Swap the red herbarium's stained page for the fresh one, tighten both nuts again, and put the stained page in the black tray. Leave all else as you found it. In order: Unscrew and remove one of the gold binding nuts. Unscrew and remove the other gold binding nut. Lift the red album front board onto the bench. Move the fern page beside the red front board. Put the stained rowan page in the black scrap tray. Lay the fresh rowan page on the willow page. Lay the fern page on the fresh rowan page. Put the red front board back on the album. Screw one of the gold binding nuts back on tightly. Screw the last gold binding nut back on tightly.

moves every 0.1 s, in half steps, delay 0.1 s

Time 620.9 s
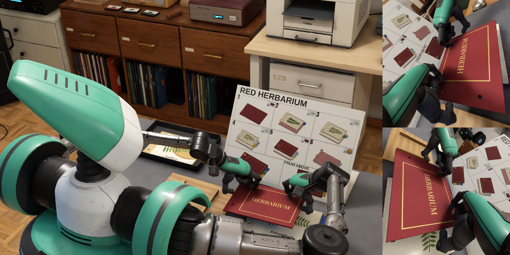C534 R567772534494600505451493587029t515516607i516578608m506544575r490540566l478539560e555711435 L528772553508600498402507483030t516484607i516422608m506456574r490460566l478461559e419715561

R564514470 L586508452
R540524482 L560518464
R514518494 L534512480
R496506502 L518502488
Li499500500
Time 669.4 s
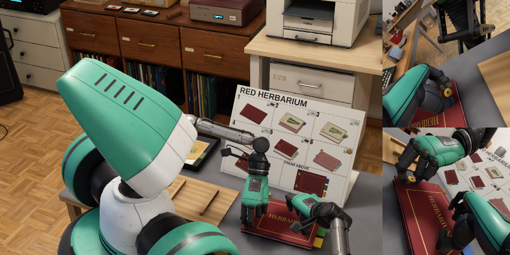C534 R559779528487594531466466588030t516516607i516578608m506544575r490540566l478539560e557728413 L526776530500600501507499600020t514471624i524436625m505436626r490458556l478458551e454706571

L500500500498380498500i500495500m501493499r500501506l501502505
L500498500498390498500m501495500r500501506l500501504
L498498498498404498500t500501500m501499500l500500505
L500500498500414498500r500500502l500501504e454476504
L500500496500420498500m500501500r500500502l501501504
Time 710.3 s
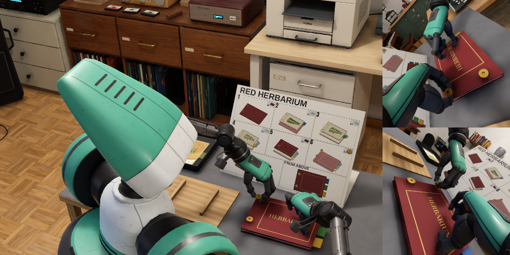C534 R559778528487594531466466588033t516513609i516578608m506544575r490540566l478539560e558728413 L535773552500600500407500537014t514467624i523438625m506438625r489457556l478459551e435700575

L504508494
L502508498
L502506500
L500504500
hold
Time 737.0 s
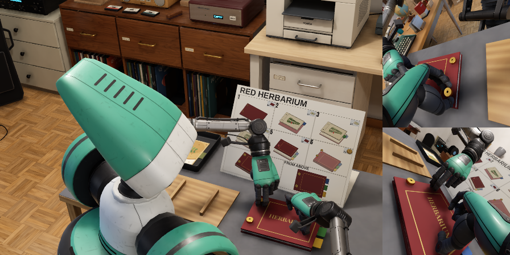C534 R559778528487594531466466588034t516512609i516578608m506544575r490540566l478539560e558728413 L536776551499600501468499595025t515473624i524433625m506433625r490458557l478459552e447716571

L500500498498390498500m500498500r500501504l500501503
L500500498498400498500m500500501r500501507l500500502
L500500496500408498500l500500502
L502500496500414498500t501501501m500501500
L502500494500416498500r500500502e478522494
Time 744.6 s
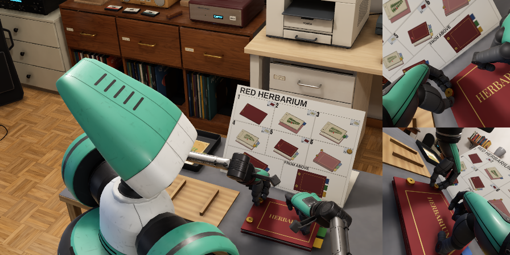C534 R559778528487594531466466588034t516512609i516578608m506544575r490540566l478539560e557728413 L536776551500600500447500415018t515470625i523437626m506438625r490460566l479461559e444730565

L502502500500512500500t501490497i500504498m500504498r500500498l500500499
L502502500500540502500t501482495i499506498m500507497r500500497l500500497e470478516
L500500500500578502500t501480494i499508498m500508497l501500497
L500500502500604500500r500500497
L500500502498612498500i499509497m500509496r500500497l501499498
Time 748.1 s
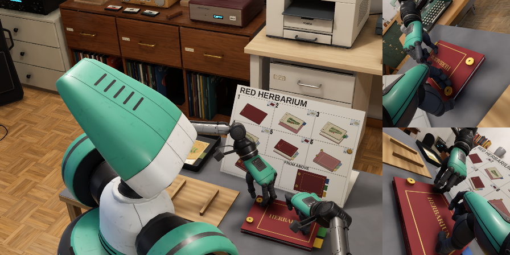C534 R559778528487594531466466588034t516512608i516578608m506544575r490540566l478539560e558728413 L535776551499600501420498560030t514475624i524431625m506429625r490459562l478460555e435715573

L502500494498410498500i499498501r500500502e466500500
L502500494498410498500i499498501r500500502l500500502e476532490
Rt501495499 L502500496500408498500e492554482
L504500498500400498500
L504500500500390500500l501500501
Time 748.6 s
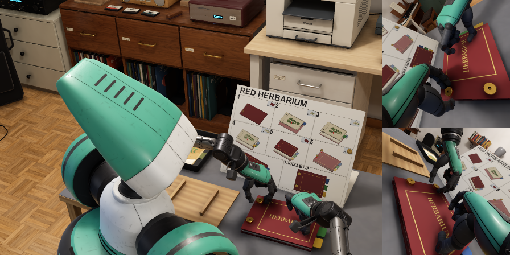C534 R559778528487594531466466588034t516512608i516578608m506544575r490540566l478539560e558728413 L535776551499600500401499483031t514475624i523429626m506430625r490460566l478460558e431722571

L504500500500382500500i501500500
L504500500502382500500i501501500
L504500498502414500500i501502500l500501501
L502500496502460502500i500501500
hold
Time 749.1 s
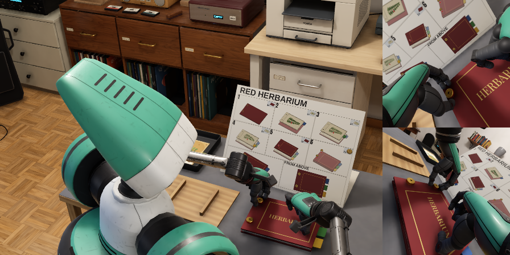C534 R559778528487594531466466588034t516512608i516578608m506544575r490540566l478539560e558728413 L536776551501600500450500413030t515475624i524430626m506430625r490460566l479461559e445732564

Rt501494499 L500500500
L502500500500500500500t500499500i500502500
L502500500500502500500t500494500i500506500m500506501
L502500500500506500500t500490500m500511501
L500500500500510500500t500496500i500506500m500507500
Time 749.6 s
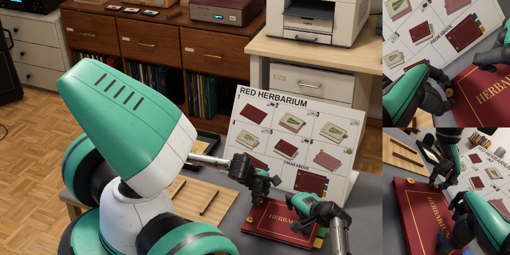C534 R559778528487594531466466588034t516512608i516578608m506544575r490540566l478539560e558728413 L536776551500600500451500413024t515472624i524434626m506433625r490460566l478461560e445732564

L500502500498510500500t500501500i500506500m500505500
L502502502498510500500t501495498i499503499m500501498r500500499
L502502500500512500500t501488497i499504498m500504498r500500497l501499498
L500500500500540500500t502486496i499505497m500505497e470478516
L500500500500578500500t501487496i499507498m499506498r500500497l501499497
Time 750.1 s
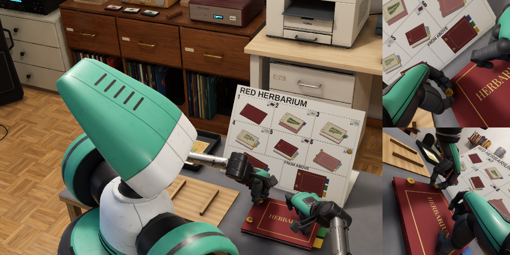C534 R559778528487594531466466588034t516512608i516578608m506544575r490540566l478539560e558728413 L536776551500600500441500419015t515469624i524438625m506439625r490460565l479461558e441730566

L500500500500604500500r500500497
L500500500500612500500t501486496i499509498m499507498r500500497l500500498
L500500500498606500500t501484495i498510497m500508497r500500497l500500498e462452518
L500500502498596500500t501483494i498511496r500500497l500500498e486444518
Rt500495499 L500500502498590500500m500509496l500499498e504452514
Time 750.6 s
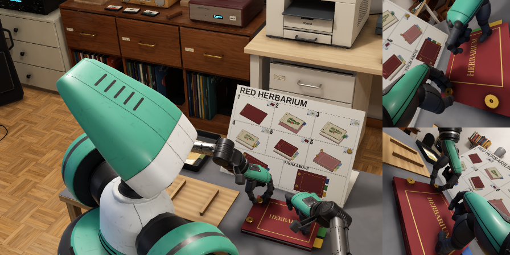C534 R559778528487594531466466588034t516512609i516578608m506544575r490540566l478539560e558728413 L536776551499600500400499494013t515467624i524438625m506439625r490460560l479460555e430718572

L500500504498588498500r500499497l500499498
L502500504498588498500t500484495l500499498
L502500504500594500500
L502500502500604500500
L502500502500612500500r500499499l500499499
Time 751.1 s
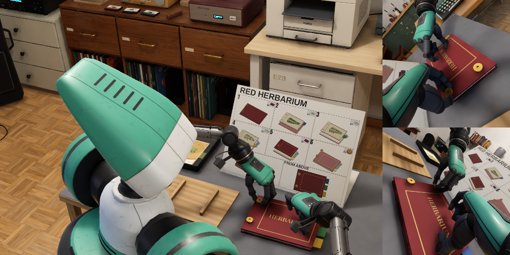C534 R559778528487594531466466588034t516512608i516578608m506544575r490540566l478539560e557728413 L536776551500600501427499568013t515467624i524438625m506439625r490459557l478459552e440717571

L502500502498616502500e604506480
L502500502500618502500
L502500502500618502500r499498499
L500500504500616502500
L500500504502616502500e600480452
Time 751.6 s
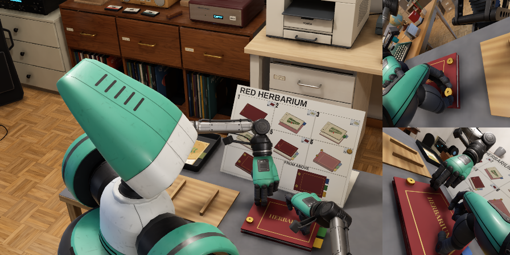C534 R559778528487594531467466588034t516512608i516578608m506544575r490540566l478539560e558728413 L536776551501600499519500598013t514467624i524438625m506439625r490457556l478458551e466718563

L500500502502596502500
L500498502502552504500
Rt501494499
L500500504502502502500t502485495i499508497m500508496
Lt502483494i499509497m500509496
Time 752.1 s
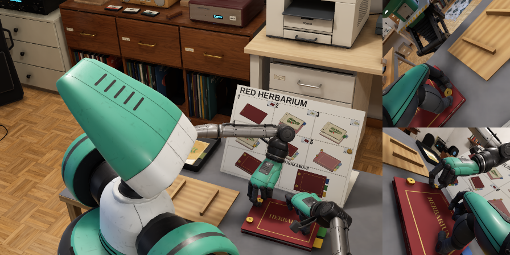C534 R559778528487594531466466588033t516512609i516578608m506544575r490540566l478539560e557728413 L536776551500600500567500574013t513467624i523439625m506439625r490457556l478458551e475715558

Lt503483494
L500498502500498500500t502491497i499505499m500506498
L500498502500494500500t500499500i499500500m500501500
L500498502500472500500t500501500i500499500m500499500
L500498502500430500500t500501500i500498500m500499500
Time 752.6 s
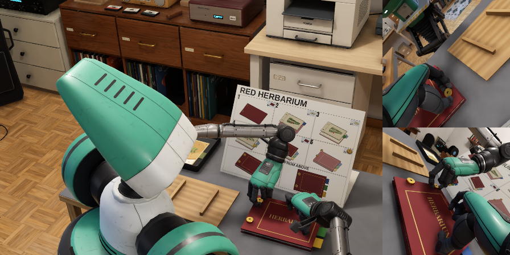C534 R559778528487594531466466588034t516512609i516578608m506544575r490540566l478539560e557728413 L536776551500600500565500576015t512468624i524438625m506438626r490457556l478458551e474716559

L500500502500396500500t501502500i500498500m500499500e418512544
L500500502498382500500t501503500i500497500m500498499
L500500500498380498500t501506500i500494500m500495499r500501502l500501501
L500500500498380498500t501505500i500494500m500495499r500502506l501502505e384500538
L500498498498380498500t501504500r500501504l500501503
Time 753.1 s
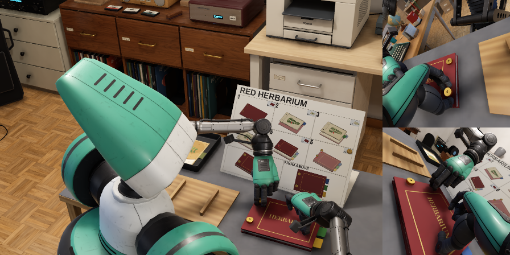C534 R559778528487594531466466588034t516512609i516578608m506544575r490540566l478539560e558728413 L536776551500600501480499598025t513473624i524433625m506432625r490458557l478458552e450718569

L500498498496382498500t501502500i500499500m501499500r501503504l501502505
L500498496498390498500r500502504l500500503
L500500496498400498500l500500502
L502498494498408498500r500500502l500500502
L502498494498410498500r500500502l501501502e470512496
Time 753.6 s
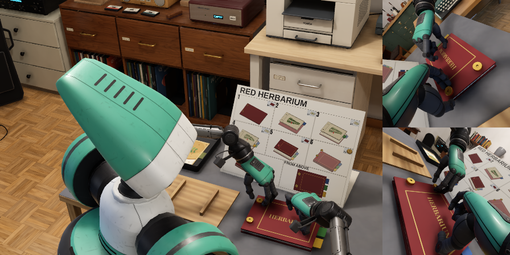C534 R559778528487594531466466588034t516512609i516578608m506544575r490540566l478539560e558728413 L535776551499600501408499540030t514476624i524431625m507430625r490461564l478460557e432715573

L504498494498408498500r500499502e482542486
L502500496500404498500e500556482
L504500500500396498500
L504500500502388500500
L506498500502382500500
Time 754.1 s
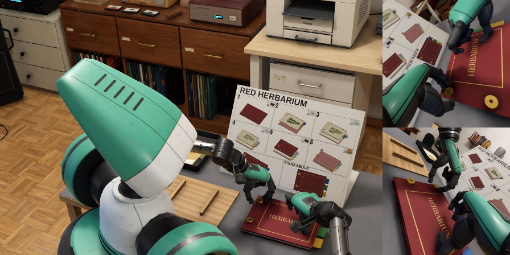C534 R559778528487594531466466588034t516512609i516578608m506544575r490540566l478539560e558728413 L535776551500600499410500457030t514476624i524431625m507430625r490460566l479461559e434726569

L504498498502390500500e584540472
L502500498502432500500
L502500500502474502500
L500502500
hold
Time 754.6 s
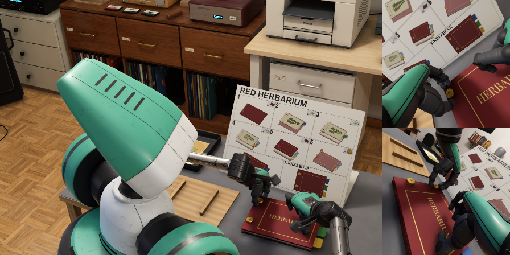C534 R559778528487594531466466588034t516512609i516578608m506544575r490540566l478539560e558728413 L536775551500600500451500413030t514476624i524431625m507430625r490460566l479461559e445732565

Lt501498500i500503500m500503500
Rt500495499 L502500498500504500500t501492500i500509500m500508500
L502500498500508500500t501499500i500501500m499500500
L500502500500510500500t501492499i499503499m499503499r500500499l500500499
L500502500498510500500t500498500i500504500m500504500r500500501l500500501
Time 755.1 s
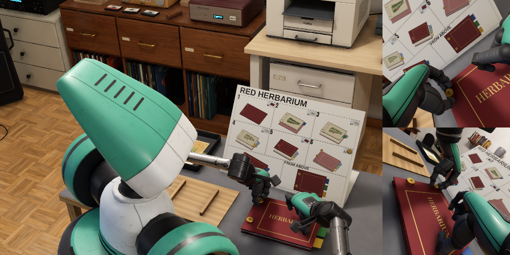C534 R559778528487594531466466588034t516512609i516578608m506544575r490540566l478539560e558728413 L536775550500600500448500414022t515472624i524435625m506434625r490460566l479461559e444731565

L502500500498510500500i500504500m500504500r500500501l500500501
L502500500500518500500t499504501i500498501m500503501
L502502500500554500500t500498500i499501500m500501500r500500499
L500502500500592500500t501490497i499506498m500504498r500500497l500500498e434456526
L498500502500610500500t502482494i499510496m500507496l501500497
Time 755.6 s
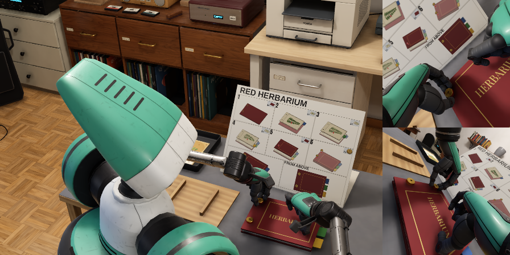C534 R559778528487594531466466588034t516512608i516578608m506544575r490540566l478539560e558728413 L536776550500600500426500433018t515470624i523437626m506438625r490460566l479461560e437727568

L498498500498610500500t501482494i499510496m500508496r500500497
Rt501495499 L500498500498602500500i498511497m500508497r500500497l501499497e472452516
L502498500498594498500m500509497r500500497e494448516
L502498502498588498500t501485495r500500497l500500498
L502498504498588498500r500500497l500500498
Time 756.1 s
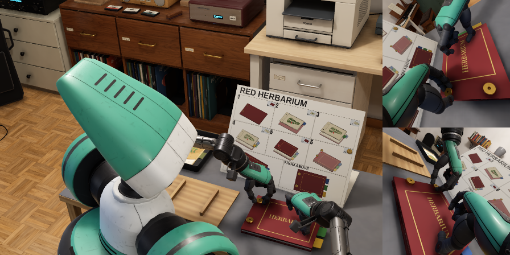C534 R559778528487594531466466588034t516512609i516578608m506544575r490540566l478539560e558728413 L536776550499600501401499517014t515467623i524439625m506438625r490460561l479460556e431715573

L502498502498590498500l500500498
L502498504500598500500r500499497l500499498e556508496
L502498502500608500500
L502498502500614500500l500499498
L502498502500616502500
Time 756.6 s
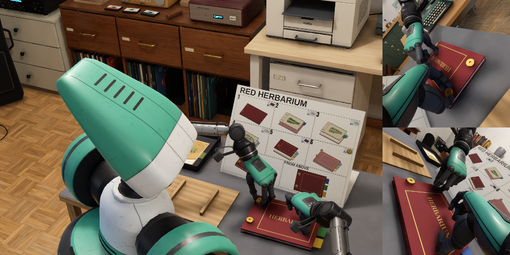C534 R559778528487594531466466588034t516512608i516578608m506544575r490540566l478539560e558728413 L536776551500600500449500586014t516467623i524438626m506438625r490459558l478459553e446718570

L502500502500616502500r500499499e614496468
L502498502500616502500
L502498502502616502500t500489496i499508497m499506497l500499499
L502498502502612502500t500490497r499499499
L502498502502578502500
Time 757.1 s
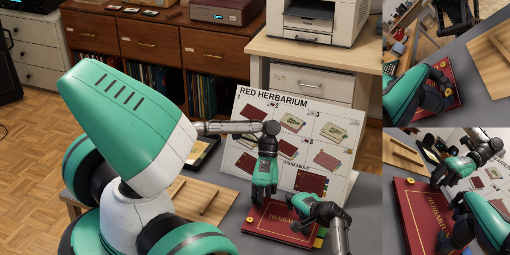C534 R559778528487594531466466588034t516512608i516578608m506544575r490540566l478539560e558728413 L536776551501600500547500588014t517467623i524438625m506439625r490458556l478458551e472716560

Rt500495499 L500498502500534502500t499488496r499498499
Lt498489497m501505498
Rt500494499 Lt498487496m501506498r500499500
L500498502502500500500t498488496
L500498502502498500500t499495499i499503500m500503499
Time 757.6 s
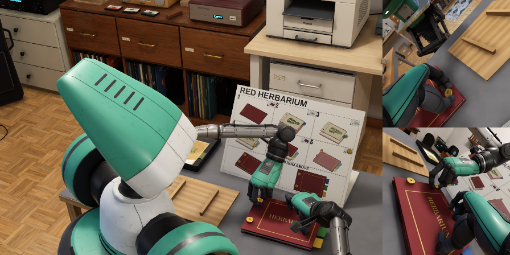C534 R559778528487594531466466588033t516512608i516578608m506544575r490540566l478539560e558728413 L536776551500600499567501574014t517467624i524439625m506438625r490457556l478458551e475716558

L500500502500492500500t500501500i500499500m499500499
L500500502500468500500t500501500i500499500m499499499e480498516
L500500500500440500500t500502499i500498499m500499499
L500500500500424500500t500502500i500498500m500499500
L500500500498420498500t500505500i500495500m500496500r500501500
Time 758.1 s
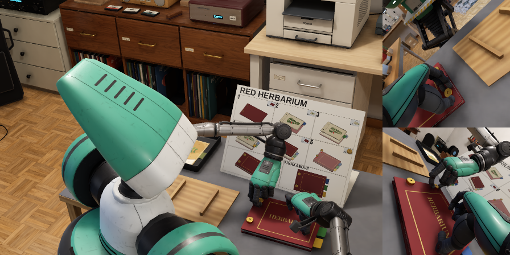C534 R559778528487594531466466588034t516512608i516578608m506544575r490540566l478539560e558728413 L536775551499600501545500590018t517469623i524437625m505436625r490457556l478458551e469717562

L502500500498418498500t499505500i500495500m501495500r500500503l500501501
L502500498498420498500t499504500i500496500r500502506l500502503e424504530
L502500498498444500500t498502500r500501504l501502506
L500500500498474500500t499501501m500499501r500502506l501501504
Lt499501501r500501505l501502503
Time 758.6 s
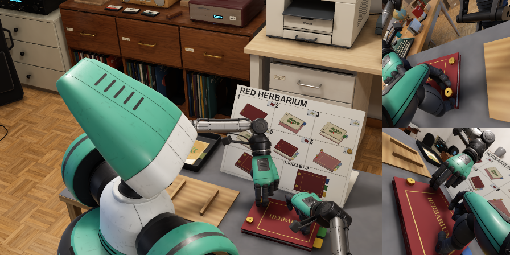C534 R559778528487594531466466588034t516512609i516578608m506544575r490540566l478539560e558728413 L536775551500600500488500599028t516475624i524432625m506431625r490459561l478460555e455718568

Li500499500l501501503
Lt500498500i500501500m500502500r500500502l501500503
L502500500t500494500i500507500m500506500r500500501
Li500509500l500500501
Lt499495500i500505500m500506500
